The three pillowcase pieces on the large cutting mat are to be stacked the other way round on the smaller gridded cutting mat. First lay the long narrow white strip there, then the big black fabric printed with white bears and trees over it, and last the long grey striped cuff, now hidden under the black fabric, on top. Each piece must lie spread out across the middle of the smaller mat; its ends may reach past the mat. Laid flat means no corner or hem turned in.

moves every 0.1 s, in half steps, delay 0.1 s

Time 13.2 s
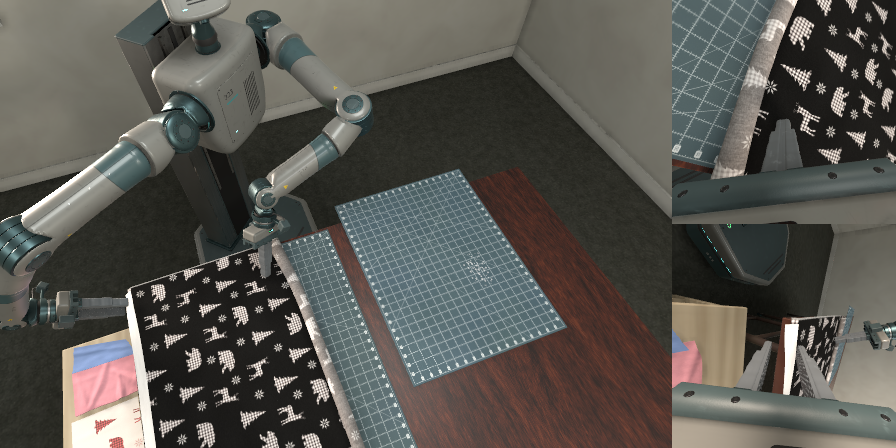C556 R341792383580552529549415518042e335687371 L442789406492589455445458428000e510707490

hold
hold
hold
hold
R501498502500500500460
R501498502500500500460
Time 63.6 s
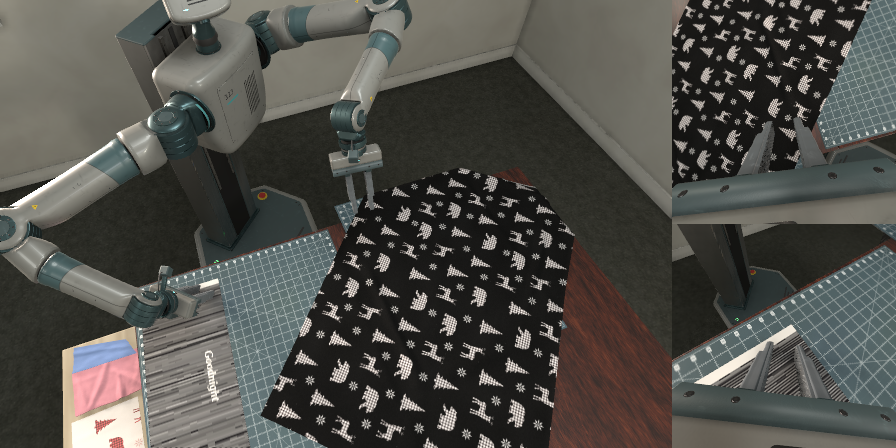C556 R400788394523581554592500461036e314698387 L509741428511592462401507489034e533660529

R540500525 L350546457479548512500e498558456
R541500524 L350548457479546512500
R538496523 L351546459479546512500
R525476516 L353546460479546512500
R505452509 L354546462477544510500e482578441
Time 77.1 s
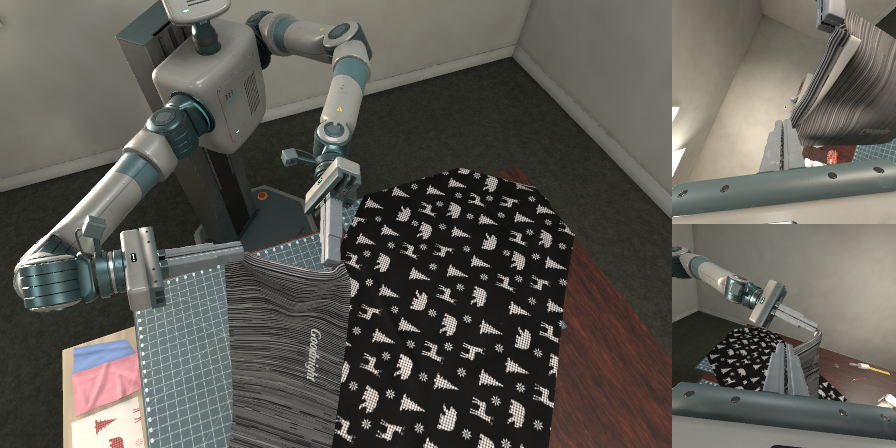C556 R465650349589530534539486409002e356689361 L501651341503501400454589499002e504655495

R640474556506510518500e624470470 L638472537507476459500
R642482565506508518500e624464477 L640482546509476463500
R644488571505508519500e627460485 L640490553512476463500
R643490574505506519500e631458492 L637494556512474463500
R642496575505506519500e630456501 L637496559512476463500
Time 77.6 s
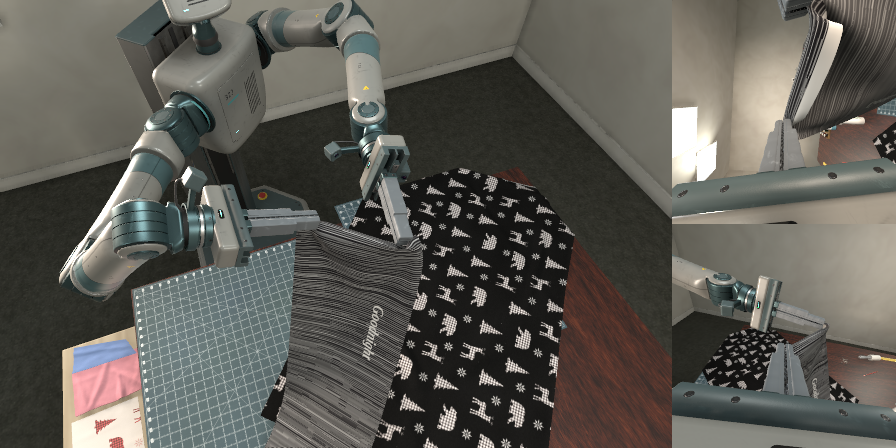C556 R496647362586542531536496407002e384681357 L532647350521503402482598500002e505645501

R637500576505506519500 L633500561513476465500
R633508579506506518500 L628508567514478469500
R626516584507504515500 L623516574516480472500
R620530589505504514500 L615532580518482478500
R614542594507502512500e597492521 L613540587520482480500
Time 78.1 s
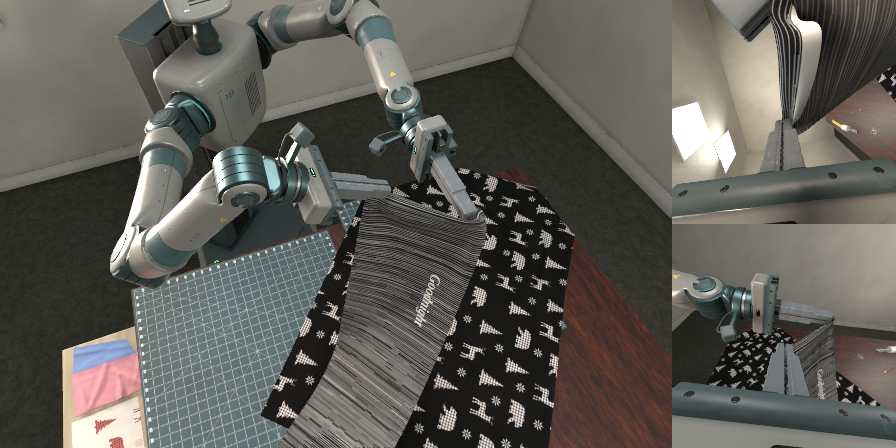C556 R528650381580552530532505405002e410673360 L562651366538508408506599511002e509641508

R607554599507500509500e587498521 L604554591523484484500
R601564604507500509500 L600564597523486487500
R596570608508500507500 L596572600525488490500
R593574610508500507500 L594576604527488492500
R593578610508498507500e583524529 L591576607528488494500
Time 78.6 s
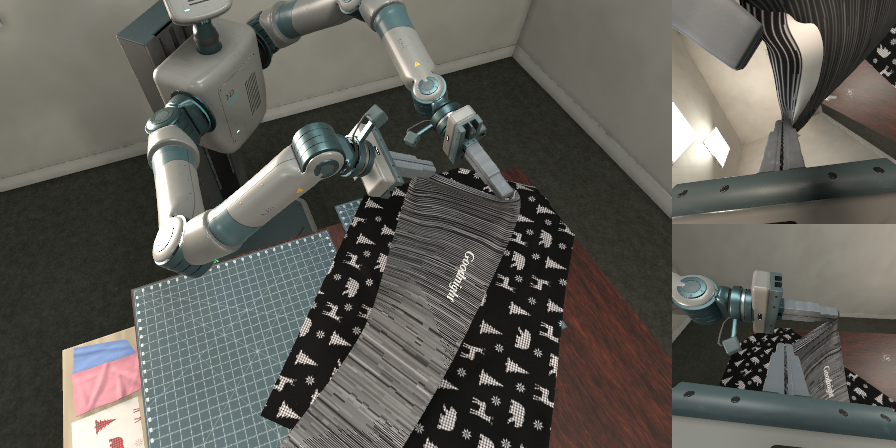C556 R548663401577555532531512406002e428674365 L582664384547519414513595527002e515637520

R590580610508498507500e580524531 L589580608526488495500
R586582611508498507500 L586582608526488495500
R582584609508498504500 L583582607525488496500
R575584606507498502500 L575582604525490496500e522510526
R567584600507498502500 L567582600523490497500e529518531
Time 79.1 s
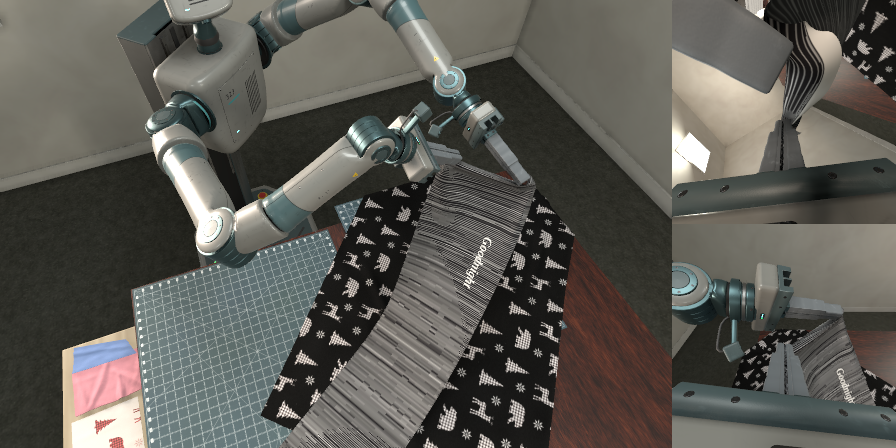C556 R567681424574557536532518407002e446679372 L601681407554532423513588546002e519635528

R560586600 L562586599523492500500e537524537
R559592601506498501500 L560592603521492501500e539528541
R555598607 L558598607522492503500e540532542
R553604608504498499500 L553604611522492503500e540536542
R551606608504498499500 L550604610522492506500e542544548
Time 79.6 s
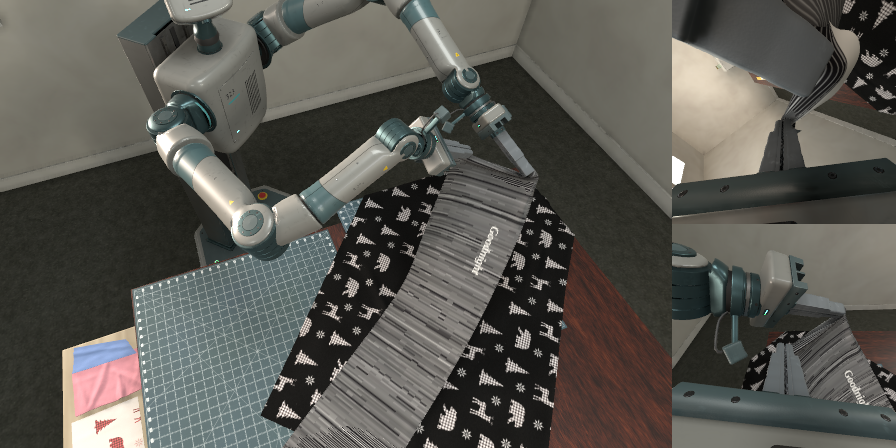C556 R581701446573556539533521408002e460688381 L614701428558545432509579560002e528641540

R548606607506498498500 L549606612522492506500e551558559
R547606606506498498500 L546604608522492506500e558576569
R546604601 L544606605521492504500e563594578
R542604597503498498500 L540602601521494504500e560604577
R538600592503498498500 L539598596519494505500e551608572
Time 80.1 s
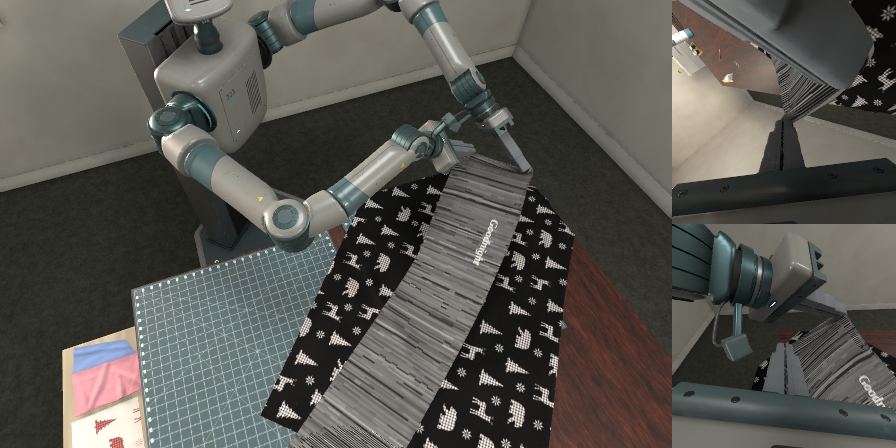C556 R592723469573554542535524409002e472701394 L625725451560557444502569573002e540656556

R533598585504498499500 L534594590518496507500e542606561
R530594578 L531592582516496508500e531596547
R525592572503498498500 L526590576515496506500e524584534
R522590567 L521586570513496507500e518576526
R518588562 L517586565513496507500
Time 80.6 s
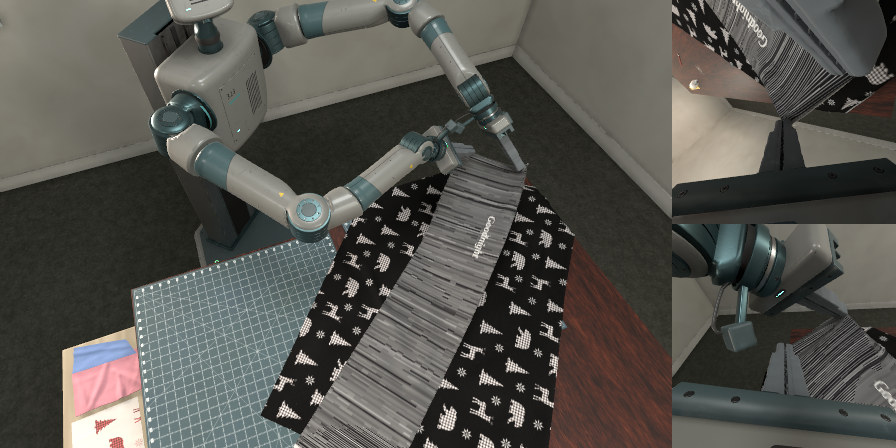C556 R599746488573552545537526411002e480714407 L633747471558568454496558581002e546675568

R517584561502500499500 L518584562513498507500
R515584559503500500500 L515582559513498507500
R515584559 L515582559513498507500
R515584559502500499500e516550566 L514582560515498509500
R515584559503500498500e516548569 L515584562515498509500
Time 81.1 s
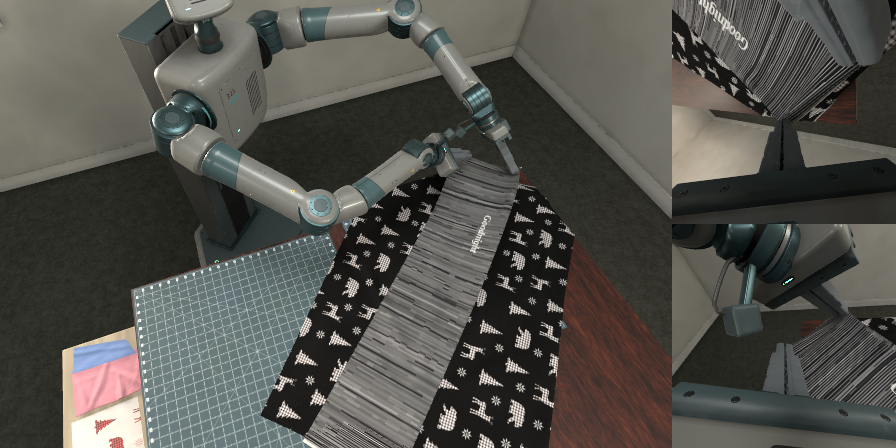C556 R603763499572552546537527411002e484725420 L637764483554575461492551586002e548685571

R515584559 L515582562513498507500
R514584560 L514584560513496507500
R514582560502500499500 L515582559513496507500e501556482
R514580560502500499500 L515580559513496507500e500560480
R512560544 L510560545511498507500e498548481
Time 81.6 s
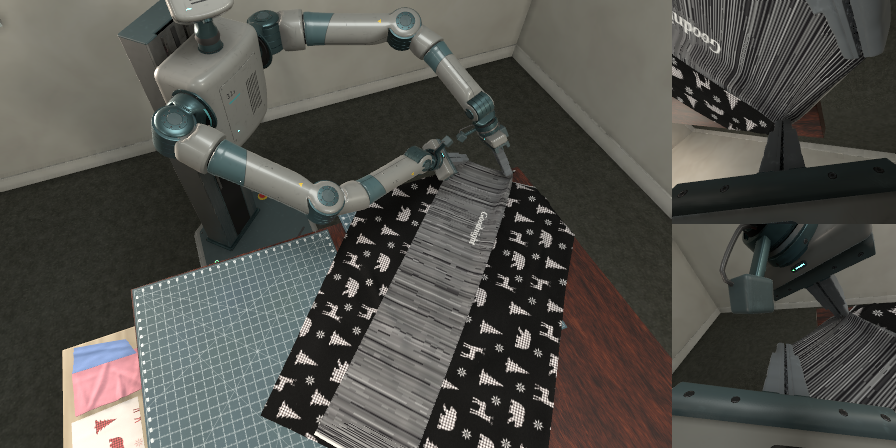C556 R607782513572550547538528412002e487735436 L641783496550581470487541590002e548696570

R504532525 L504534528
L499508508503500500500
hold
R494496499
hold
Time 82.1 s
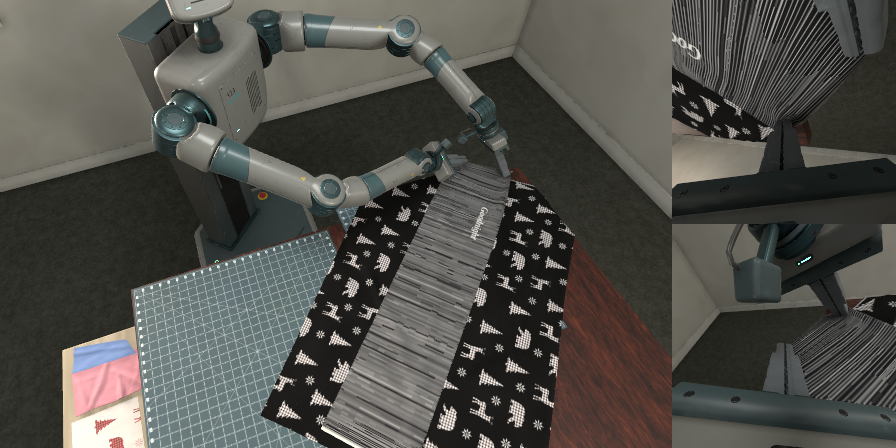C556 R608787516573550547538528412002e487737441 L642787499548583472486538591002e548699569

hold
R494496499
R492496499 L494494499
R490496497
hold
hold
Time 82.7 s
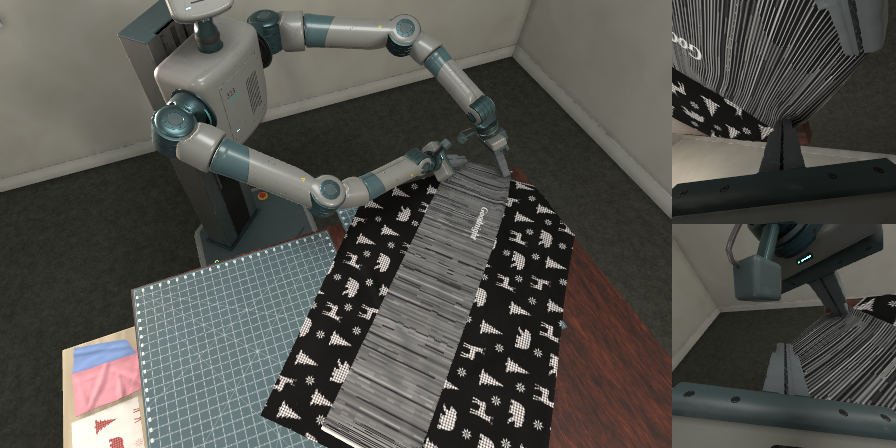C556 R608787516573550547538528412002e487737441 L641787499548583472486539591002e548699570

hold
hold
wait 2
R494496499500500500534 L494498499500500500534
hold
hold
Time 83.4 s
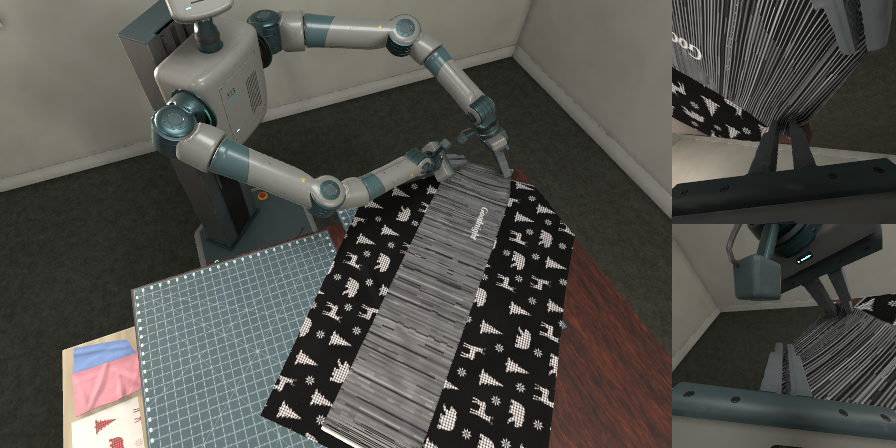C556 R608787516573550547538528412036e487737440 L641787499548583472486539591036e548699570

L496500501
hold
hold
hold
hold
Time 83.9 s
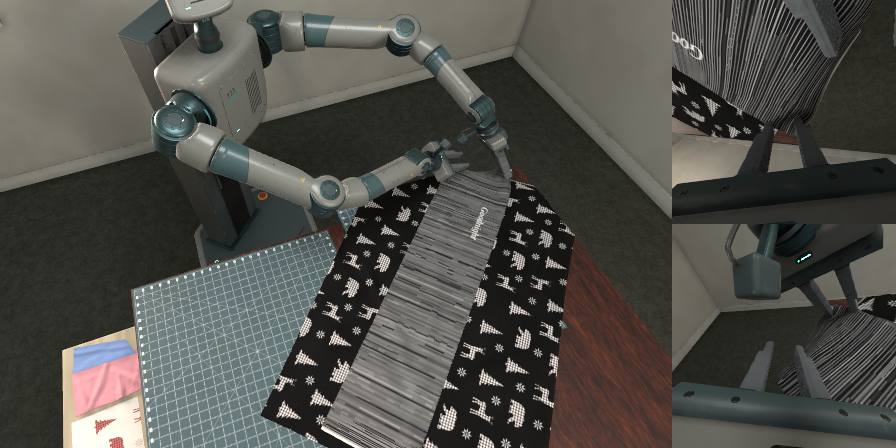C556 R608787515573550547538528412036e487737440 L641787499548583472486539591035e548699570

R483472491 L490472503
R467448483 L483444508
R452430474 L478420514498498501500
R440426475498502501500 L473414521498496504500e499442534
R432430474496502505500 L472420529498490507500
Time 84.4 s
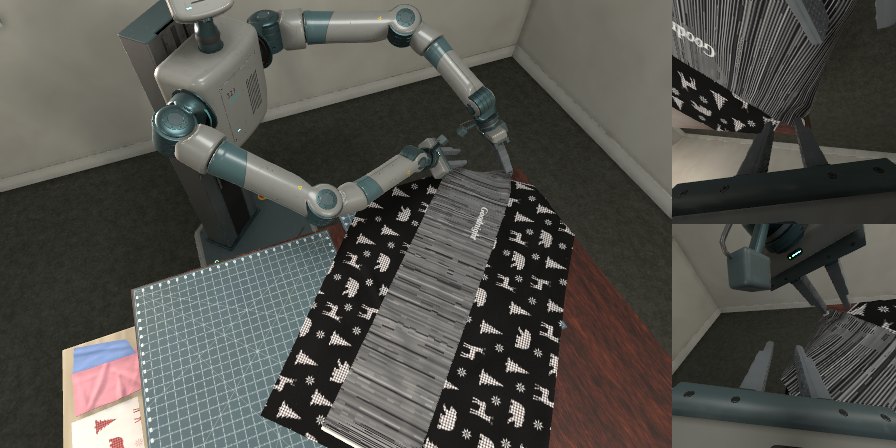C556 R601777512573551546537528411036e484737430 L639776501548583472485539591036e548690576

R422434475493504508500e483478432 L471428535497486510500
R412440475490506510500e483472435 L469434545497482515500
R400442476489508511500e483470439 L468438553496478518500
R388446476487508515500 L465442563496474521500
R379448475485510517500 L463446567494472522500
